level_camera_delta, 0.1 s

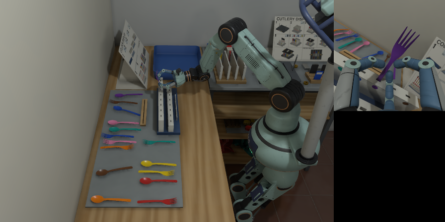R -30 972 1378, -97 16 -18, -18 2 98, 21, tips 0 -19 132, 16 10 132, -16 9 133. Base. Camera 1973, 1 65 76, 100 -2 0

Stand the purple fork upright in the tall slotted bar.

R512498502500500500501t500500500i501500500m499500500 B500500500
